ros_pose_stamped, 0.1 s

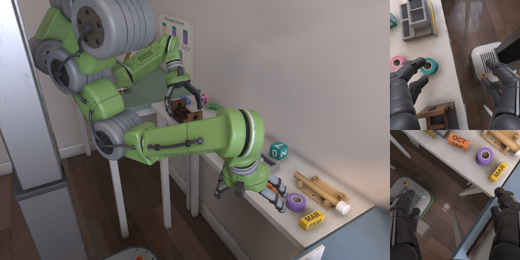R 300 -375 128, 41 22 -89, 61 -79 8, 126, tips 18 -74 147, 18 74 147, -18 74 147, -18 -74 147. L 391 112 126, -5 -59 -80, -97 22 -11, 99, tips 18 58 147, 18 -57 147, -18 -57 147, -18 57 147. Base. Camera -68 -750 586, 44 75 -49, 87 -50 1
right_pose: {position: {x: 0.3000, y: -0.3751, z: 0.1278}, orientation: {x: -0.916, y: -0.323, z: -0.236, w: 0.038}}
right_gripper: {position: 0.1261}
right_thumb: {thumb_x: 0.0184, thumb_y: -0.0738, thumb_z: 0.1467}
right_index: {index_x: 0.0184, index_y: 0.0736, index_z: 0.1467}
right_middle: {middle_x: -0.0184, middle_y: 0.0736, middle_z: 0.1467}
right_ring: {ring_x: -0.0184, ring_y: -0.0737, ring_z: 0.1467}
left_pose: {position: {x: 0.3909, y: 0.1122, z: 0.1261}, orientation: {x: 0.578, y: -0.754, z: 0.232, w: 0.210}}
left_gripper: {position: 0.0986}
left_thumb: {thumb_x: 0.0184, thumb_y: 0.0581, thumb_z: 0.1470}
left_index: {index_x: 0.0184, index_y: -0.0565, index_z: 0.1469}
left_middle: {middle_x: -0.0184, middle_y: -0.0565, middle_z: 0.1469}
left_ring: {ring_x: -0.0184, ring_y: 0.0565, ring_z: 0.1469}
base: {forward: 0.0000, left: 0.0000, turn_left: 0.000}

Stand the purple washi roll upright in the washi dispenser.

right_pose: {position: {x: 0.3000, y: -0.3749, z: 0.1279}, orientation: {x: -0.915, y: -0.323, z: -0.237, w: 0.038}}
left_pose: {position: {x: 0.3932, y: 0.0973, z: 0.1254}, orientation: {x: 0.516, y: -0.805, z: 0.231, w: 0.182}}
left_gripper: {position: 0.0847}
left_thumb: {thumb_x: 0.0184, thumb_y: 0.0531, thumb_z: 0.1470}
left_index: {index_x: 0.0184, index_y: -0.0455, index_z: 0.1469}
left_middle: {middle_x: -0.0184, middle_y: -0.0455, middle_z: 0.1469}
left_ring: {ring_x: -0.0184, ring_y: 0.0455, ring_z: 0.1469}
base: {forward: 0.0001, left: -0.0001, turn_left: 0.000}
